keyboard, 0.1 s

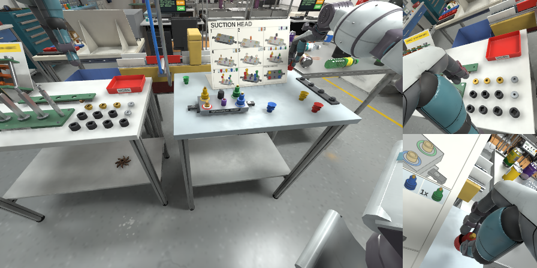R 518 302 881, 1 100 0, -1 0 100, 10, tips 22 41 153, 34 71 155, 9 73 155. L -333 113 410, 0 100 0, 62 0 -78, 119, tips 22 14 152, 30 -130 154, 6 -130 154. Base. Camera 378, 0 71 71, 100 0 0

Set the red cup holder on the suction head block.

R> d3 r13 s19 q2 x10
